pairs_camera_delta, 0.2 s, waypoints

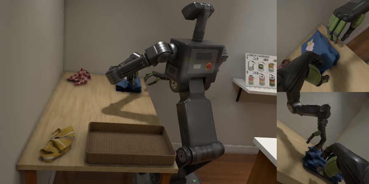R 72 -78 1914, -79 60 16, -61 -70 -37, 30, tips 15 25 124, 21 69 126, 4 69 125, -13 70 122, -28 71 110. L -38 -68 1839, -15 97 17, 12 19 -98, 37, tips 15 -21 125, 21 -72 126, 4 -73 126, -12 -73 122, -28 -75 110. Base. Camera 722, 13 -92 -38

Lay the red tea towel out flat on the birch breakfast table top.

R: position x=-1 y=+0 z=+0 grip=-1 thumb thumb_x=+0 thumb_y=-1 thumb_z=+0 index index_x=+0 index_y=+1 index_z=+0 middle middle_x=+0 middle_y=+1 middle_z=+0 ring ring_x=+0 ring_y=+0 ring_z=+0 little little_x=+0 little_y=+0 little_z=+0 | L: position x=-2 y=+15 z=+6 rotation rx=+0.0 ry=+0.0 rz=-0.1 grip=-1 thumb thumb_x=+0 thumb_y=+0 thumb_z=+0 index index_x=+0 index_y=+0 index_z=+0 ring ring_x=+0 ring_y=+0 ring_z=+0 little little_x=+0 little_y=+0 little_z=+0 | base forward=+0 left=+0 turn_left=-0.1
